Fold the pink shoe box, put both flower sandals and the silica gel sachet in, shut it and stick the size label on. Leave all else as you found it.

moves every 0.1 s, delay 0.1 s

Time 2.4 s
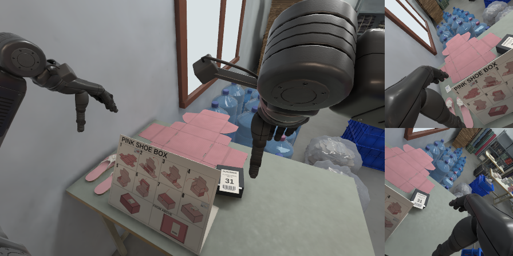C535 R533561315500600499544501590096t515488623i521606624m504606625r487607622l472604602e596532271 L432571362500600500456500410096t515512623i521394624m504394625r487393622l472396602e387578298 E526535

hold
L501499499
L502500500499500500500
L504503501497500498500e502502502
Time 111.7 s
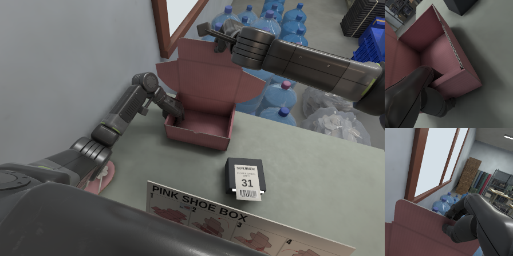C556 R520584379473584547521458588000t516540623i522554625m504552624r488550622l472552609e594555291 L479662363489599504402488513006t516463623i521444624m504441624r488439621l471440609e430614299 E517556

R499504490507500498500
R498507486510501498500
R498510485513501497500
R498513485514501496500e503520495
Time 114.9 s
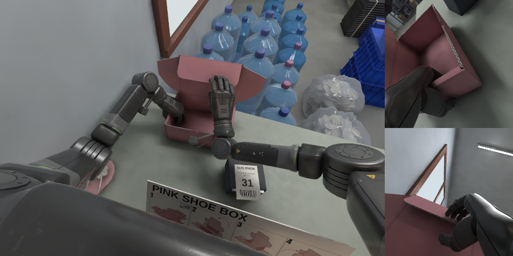C556 R517615367485522596505403523041t515520624i521574625m504578624r488579620l472576609e585593283 L479662364489599504402488513006t516463623i521444624m504441624r488439621l471440609e430614299 E517556

R504501471m500497501
R504500470m500496501r500497500e513502491
R503500474m500496500r500496501e510501493
R502499483m500496499
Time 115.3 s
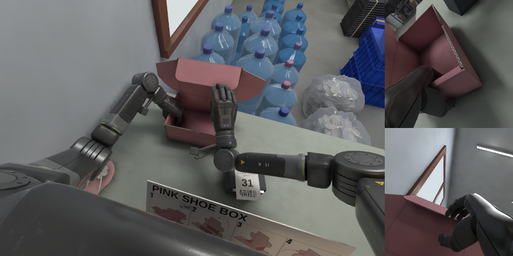C556 R518616356485523596505403524042t515519624i521574625m504578626r488578620l473577609e590595279 L479662364489599504402488513006t516463623i521444624m504441624r488439621l471440609e430614299 E517556

hold
Rr499500501
hold
R500500500m500501500
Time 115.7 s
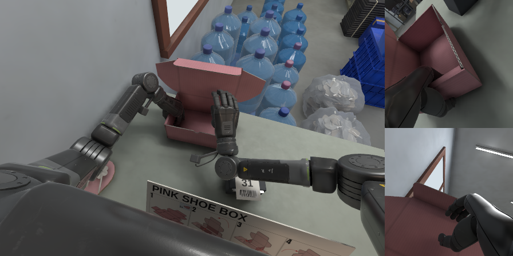C556 R519616352485523596506403524040t515519624i521574625m504574625r488575621l473577609e592595278 L479662364489599504402488513006t516463623i521444624m504441624r488439621l471440609e430614299 E517556

hold
R501499499499500500500 L500506497
R505497496496502500500 L500505497
R510495493492503499500 L500503497
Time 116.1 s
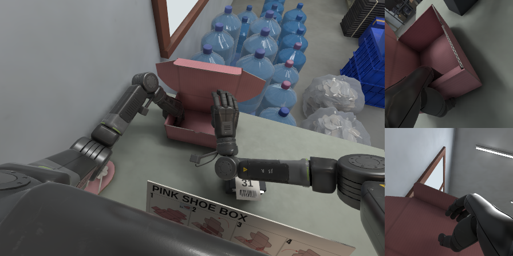C556 R519616352485523596506403524040t515519624i521574625m504575625r487575622l473577609e592595278 L479662363489599504402488513006t516463623i521444624m504441624r488439621l471440609e430614299 E517556

R515494490488505498500 L498501495498498502500t503487495i499507497m500504498r500502499l499502500
R518492487486506498500 L496500492498496502500
R519490485485506498500e520488493 L494500490498494502500
R518490485484506498500e518486495 L493499489498493502500
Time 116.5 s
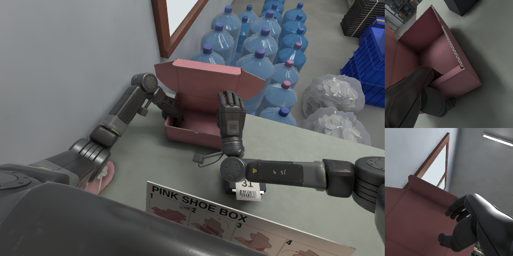C556 R524615348492538592506408539040t515519624i521574625m504575625r487575622l473577609e599592275 L478662362488599503401488511006t516463623i521443624m504441624r488440621l471440609e429615297 E517556

R518491485484507498500e516487495 L492499489498492502500
R518491485484507498500e514489495 L493500488499492501500
R519491486484506498500e514487496 L493500488499493501500
R519492486485506498500e512487497 L494500489499493501500
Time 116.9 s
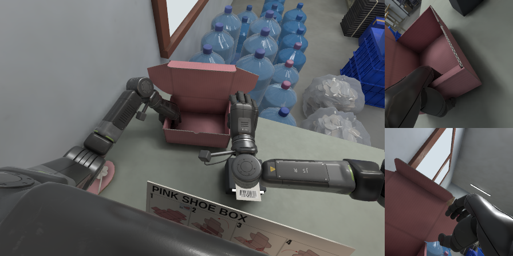C556 R532612341502559581508419559040t515519624i521574625m504575625r487575622l473577609e606587272 L475662358488599501401488501006t516463623i521443624m504441624r488440621l471441609e425617292 E517556

R516493488487505498500 L494500491499494502500
R511494490490504498500 L495500492499495501500t502487496r500501500l500502500
R507496494494503499500 L497500495499497501500
hold
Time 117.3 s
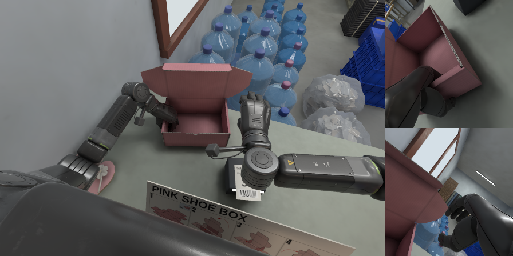C556 R539610336509573568510432572040t515519624i521574625m504575625r487575622l473577609e610582271 L473662354488599500401488493006t516463623i521443624m504441624r488440621l471441609e422619287 E517556

hold
R500500500500500500500
R501500500 Lt501490497i500506498
R506501498498500500500 Lt500497499i500502500m500501500l500501500
R512503496496500501500 Lt500501500i500499500m500499500r500499500l500499500
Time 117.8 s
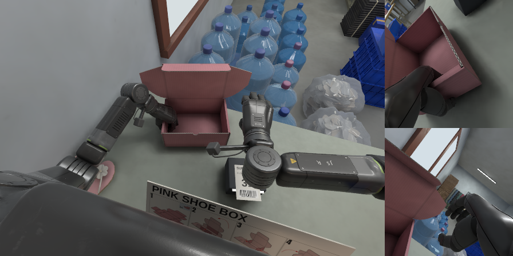C556 R540610336510575566511433574040t515519624i521574625m504575625r487575622l473577609e610582271 L473662354488599500401488492006t516463623i521443624m504441624r488440621l471441610e422619287 E517556

R515503495495501501500 L500499500t500501500i500499500m500499500r500498500l500498500
R516503495494501501500 L500497500t500502500i500498500m500498500r500497500l500498500
R519504495493501502500e516489487 L501494500t500502500i500498500m500498500r500497500l500498500
R522506494492500502500e518487484 L501489499t500507500i500494500m500494500r500494500l500493500
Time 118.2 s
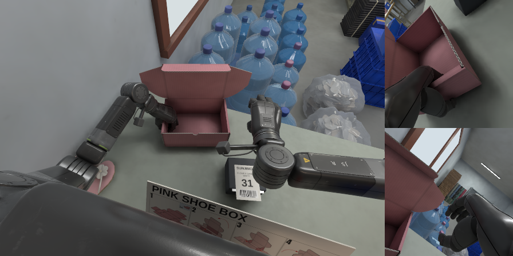C556 R546612334510580559513440579040t515519624i521574625m504575625r487575622l473577609e615580267 L472661354487599499401487492011t516465624i521440624m504439624r488437621l471439610e422619287 E517556

R525506493491500502500e518487481 L500480499500498499500t500515500i500487500m500489500r500489500l500487500
R525507492491501502500e518488480 L499472499500496498500t500515501i500487501m500489501l500489500
R524506492491501501500e516488481 L498464499501494496500t500510501i500492501r500493501l501490499
R524506493491501501500e515487481 L497459498501492494500
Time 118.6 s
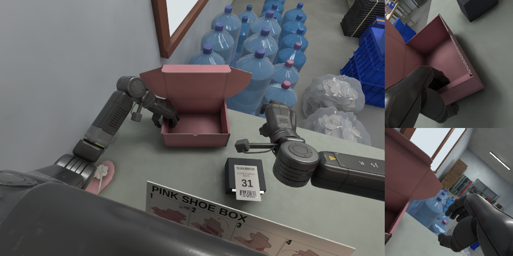C556 R556615331508587549515451586040t515519624i521574625m504575625r487575622l473577609e622575260 L472652353489599499401489488037t516479624i521427625m504428625r488427621l471427610e421618287 E517556

R524506493491501502500e515486480 L496459498501492493500i500499500
R524506493491501502500 L497464498501492494500
R525506493491500501500 L497473497500492496500t500499500m500499500
R525506493491500501500 L496481496500491497500
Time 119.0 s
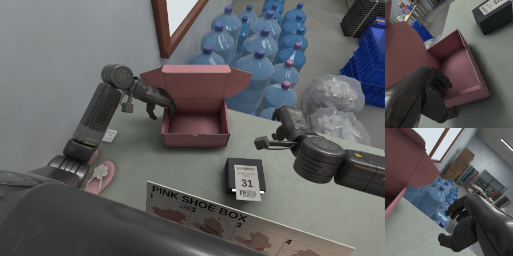C556 R568619327506593535517464592040t515519624i521574625m504575625r487575622l473577609e630569250 L471636353499600500403499475040t516481625i521426625m504426625r488425622l472423609e418617286 E517556

R525507493491501502500 L493487495500488498500l500501500
R524507493491501502500 L491491494501484499500
R524506493491501502500 L490493493501482499500
R524506493491501502500 L490495492500482499500e500509481
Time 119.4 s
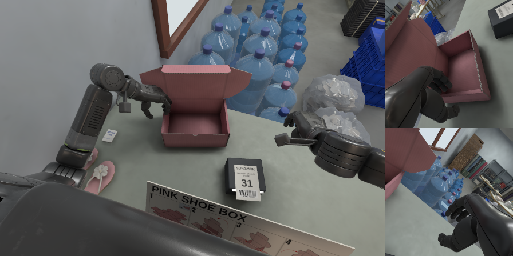C556 R577622324504597524518476595040t515519624i521574625m504575625r487575622l473577609e632565243 L468632351501600501409501458040t516480625i521426625m504425625r488425622l472423609e416618283 E517556

R524506494491501501500 L491496492500483500500
R524507494492500501500e505489487 L492497493500484500500
R520506495493500501500 L492497494501485500500
R517505495494501501500 L492498494500485500500
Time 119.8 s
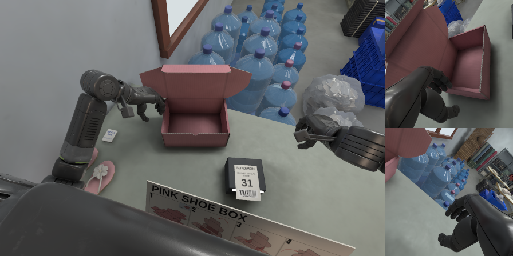C556 R588625321502599511519489598040t515519624i521574625m504575625r487575622l473577609e635560236 L464630348501600502424502435040t516480625i521426625m504425625r488425622l472423609e416622274 E517556

R514504496494501501500 L492497493500485500500
R513503496495500501500 L491497493500485500500
R509502498497500501500 L491498493500485500500
L492497494501485500500
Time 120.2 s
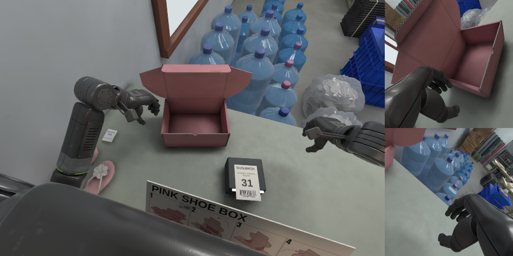C556 R593627320501600504520496598040t515519624i521574625m504575625r487575622l473577609e636559234 L461629345501600502438502421040t516480625i521426625m504425625r488425622l472423609e416623269 E517556

L492497494501485500500
R499499500 L492497494500485500500
L491498494500485500500
L491498494500486500500
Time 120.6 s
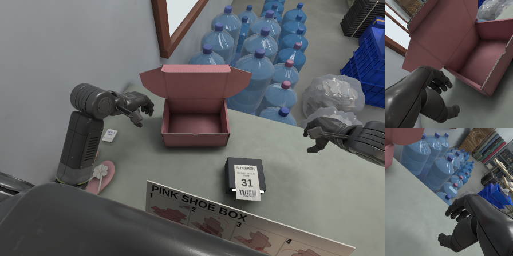C556 R593627320500600504520496598040t515519624i521574625m504575625r487575622l473577609e636559234 L458628343501600503457503410040t516480625i521426625m504425625r488425622l472423609e419625264 E517556

L491498494500485500500
L492497494500485500500
L493497495500487500500e511504492
L495498496500491500500e509503493
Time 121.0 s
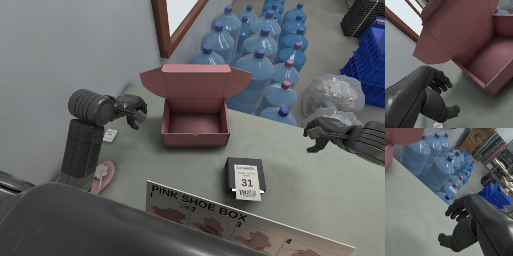C556 R593627320500600504520496598040t515519624i521574625m504575625r487575622l473577609e636559234 L454627340501600504478504403040t516480625i521426625m504425625r488425622l472423609e421627260 E517556

L497499498500495500500e505502496
Le501501499
hold
hold
hold
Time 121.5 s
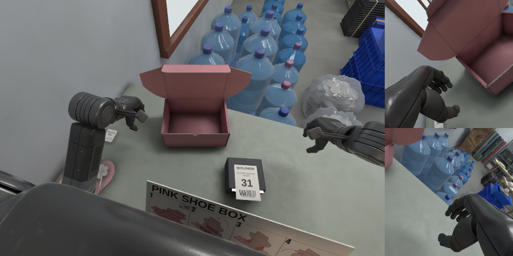C556 R593627320500600504520496598040t515519624i521574625m504575625r487575622l473577609e636559234 L453627339501600504484504401040t516480625i521426625m504425625r488425622l472423609e424628258 E517556

hold
R499499501 L499500500
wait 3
B499499504
B497497516
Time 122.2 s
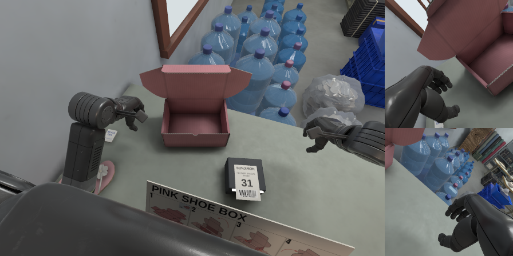C556 R593627320500600504520496598040t515519624i521574625m504575625r487575622l473577609e636559234 L453627339501600504484504401040t516480625i521426625m504425625r488425622l472423609e424628258 E517556

B494494532
B490491546
B488488558
B487487565
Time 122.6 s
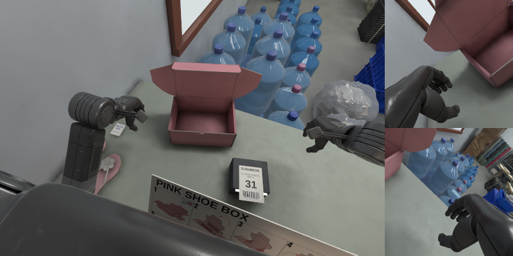C556 R593627320500600503520497598040t515519624i521574625m504575625r487575622l473577609e636559236 L453627339501600504484504401040t516480625i521426625m504425625r488425622l472423609e424628255 E517556

B486487567
R500499500 B487487565
B488488559
B491491547
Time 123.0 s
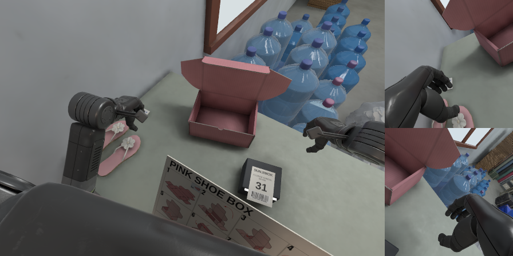C556 R593627320500600504520496598040t515519624i521574625m504575625r487575622l473577609e636559235 L453627339501600504484504401040t516480625i521426625m504425625r488425622l472423609e424628259 E517556

B493494533
B497497517
hold
hold
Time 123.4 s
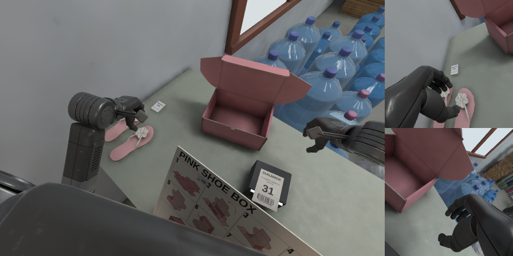C556 R593627320500600504520496598040t515519624i521574625m504575625r487575622l473577609e636559235 L453627340501600504484504401040t516480625i521426625m504425625r488425622l472423609e424628259 E517556

hold
hold
hold
L498502500500496500500t499504500i500496500m500497500r500497500l500496500
